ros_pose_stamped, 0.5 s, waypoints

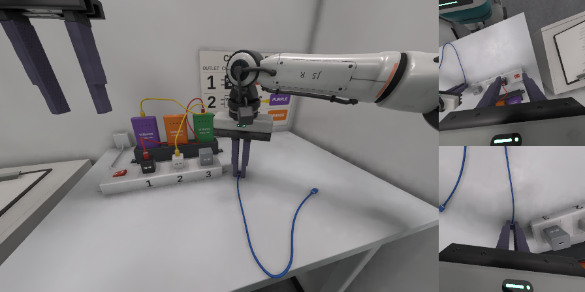R 498 -80 13, 9 -3 -100, 31 95 0, 11. L 420 211 215, 0 0 -100, 0 100 0, 59. Base. Head -3 26. Camera 162 -5 261, 90 -5 -44, -5 -100 0
right_pose: {position: {x: 0.4979, y: -0.0799, z: 0.0130}, orientation: {x: 0.154, y: 0.987, z: -0.007, w: 0.044}}
right_gripper: {position: 0.0106}
left_pose: {position: {x: 0.4204, y: 0.2105, z: 0.2149}, orientation: {x: 0.000, y: -1.000, z: 0.000, w: 0.002}}
left_gripper: {position: 0.0590}
base: {forward: 0.0000, left: 0.0000, turn_left: 0.000}
head: {pan: -0.054, tilt: 0.457}

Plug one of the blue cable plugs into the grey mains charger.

right_pose: {position: {x: 0.4982, y: -0.0801, z: 0.0306}, orientation: {x: 0.178, y: 0.984, z: -0.003, w: 0.028}}
right_gripper: {position: 0.0002}
left_pose: {position: {x: 0.4205, y: 0.2106, z: 0.2150}, orientation: {x: 0.000, y: -1.000, z: 0.000, w: 0.002}}
base: {forward: -0.0001, left: 0.0000, turn_left: 0.000}
head: {pan: -0.055, tilt: 0.457}
